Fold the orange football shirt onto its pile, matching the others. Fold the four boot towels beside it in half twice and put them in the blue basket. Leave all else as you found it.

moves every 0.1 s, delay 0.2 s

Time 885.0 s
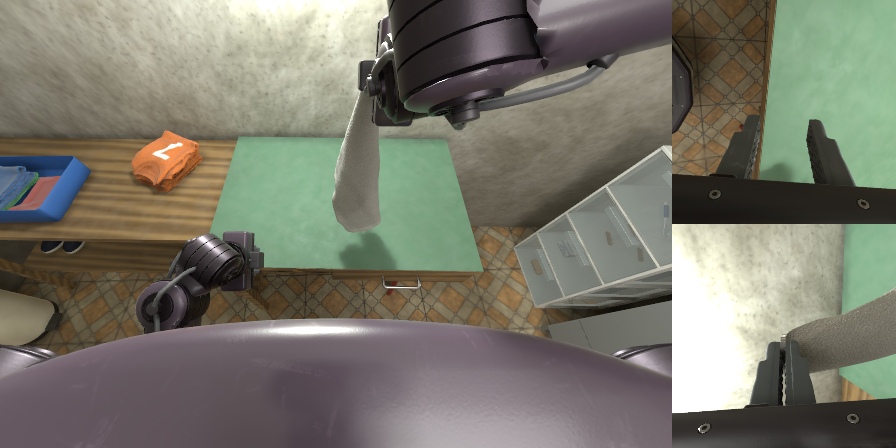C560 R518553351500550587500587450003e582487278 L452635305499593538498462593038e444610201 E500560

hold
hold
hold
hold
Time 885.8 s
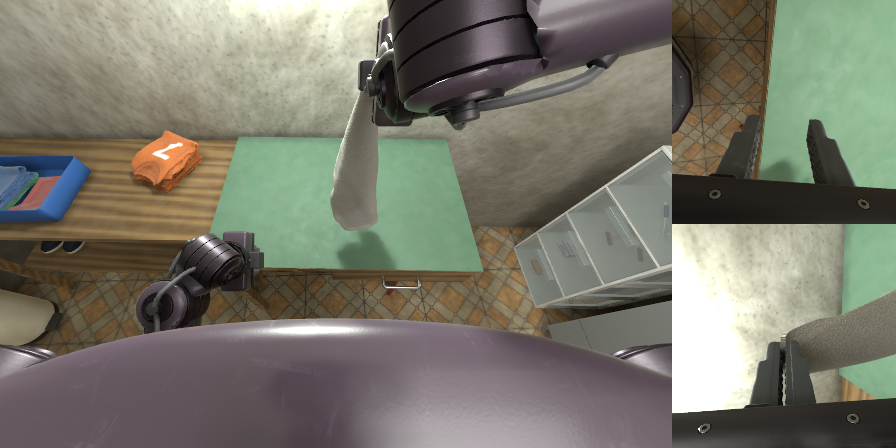C560 R518553351500550587500587450003e582487278 L452635305499593538498462593038e444610201 E500560

R500499499501496500500 L500495510506502498500
R501499498500495500500 L501494513508502498500
R501499498500494500500 L501493514509502498500
R500499499501494500500 L500493515509502497500
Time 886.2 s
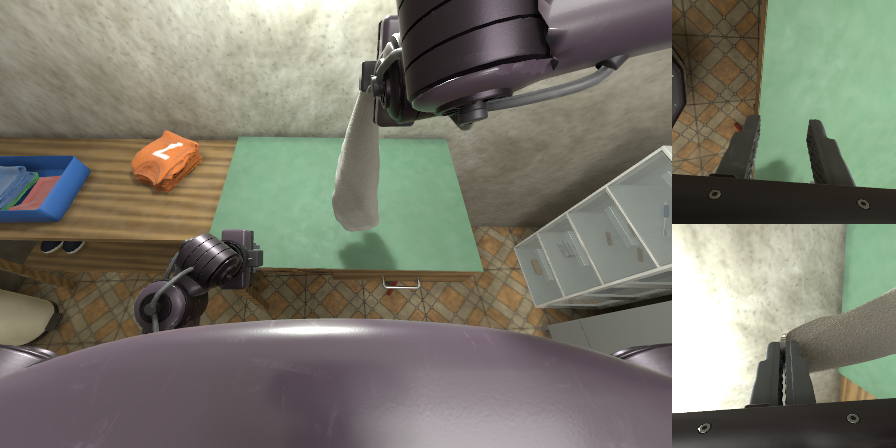C560 R518553351497550587502587450003e586488277 L452634308501590543499457590038e443610201 E500560

R499499499501493501500 L501493516510503496500
R500499499500493501500 L501493516510503496500
R501499499500493500500 L501492516510503497500
R500499498500492500500 L501492517509504496500
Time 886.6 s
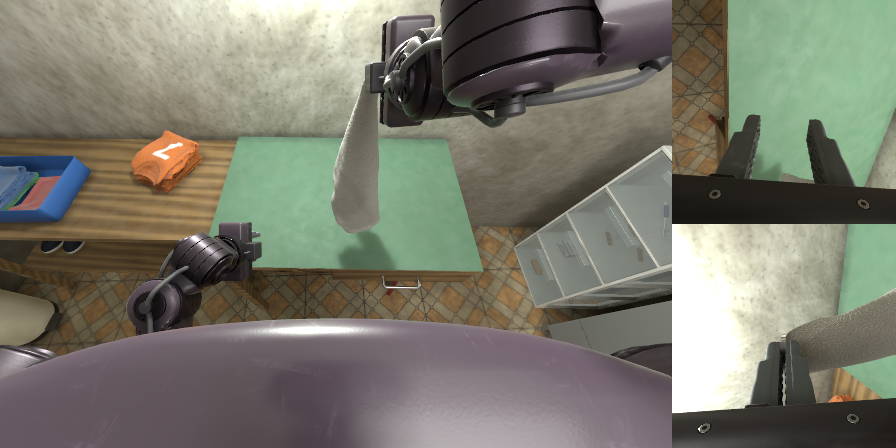C560 R518553351487550586507587451003e594492276 L452631316508582557500443582038e442610201 E500560

R499499498500492500500 L500492517509504496500
R501499499500491500500 L502492517508504495500
R500499499501491500500 L501493516507505495500e512510525
R500499499501491500500 L502494514505505494500e495511529
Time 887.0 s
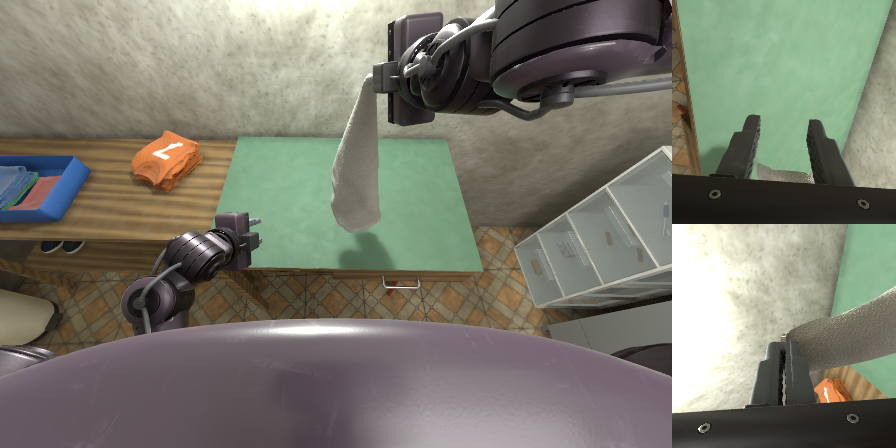C560 R518553351478550584512586451003e602498273 L452628323515574565501434575038e450613207 E500560

R499499498500491500500 L501494513503505494500e485511531
R498498498500490500500 L501493512501505494500e477510533
R498498498501490500500 L501494511499505493500e467507532
R499499498501490500500 L501495511498505491500e461503530
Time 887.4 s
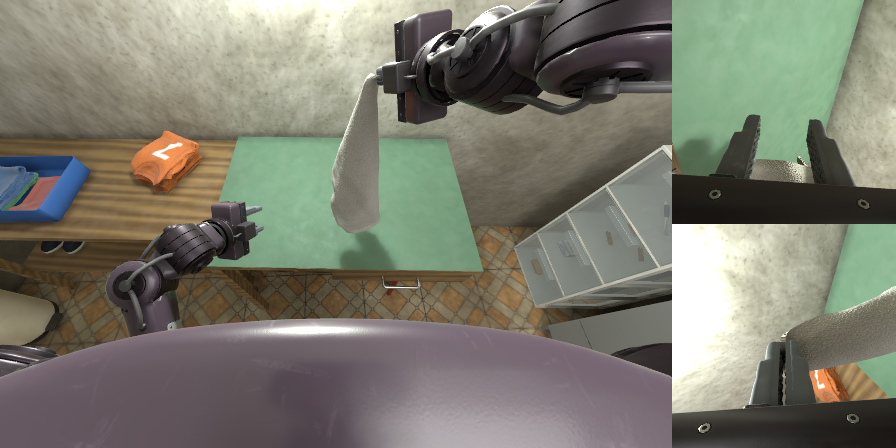C560 R518553351467550580519587454003e610505270 L453625330527568568500429571038e445617219 E500560

R499500498500490500500 L502494511497505489500e461500527
R499499498500489500500 L502494510496504487500e463497525
R499499498500489500500 L502494510496504486500e466495522
R500499497500490500500 L502494510495504486500e470494521
